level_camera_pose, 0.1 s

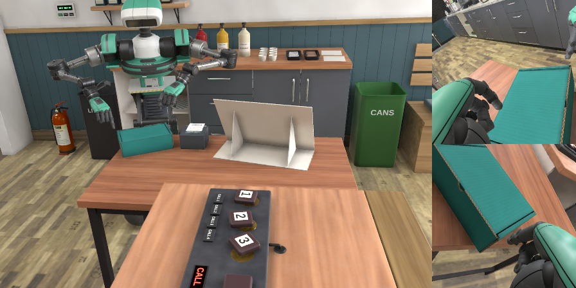R -573 714 1792, 1 100 0, 70 -1 -71, 72, tips 15 -12 123, 16 106 124, 6 44 74, -9 40 66, -21 39 60. L -275 641 1789, -31 95 -5, 53 21 82, 43, tips 15 -7 119, 15 -87 119, 6 -44 74, -10 -40 67, -22 -39 59. Base. Camera 814, -2 43 90, 100 5 0
R357679698501600500570499429072t500500500i500500500m500500500r500500500l500500500 L431660697469595495553521582043t500500500i500500500m500500500r500500500l500500500 B500500500

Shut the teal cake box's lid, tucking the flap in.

R355685694500600499570499428072l500501500 L434659701468594485541528587043m500501501r500499499
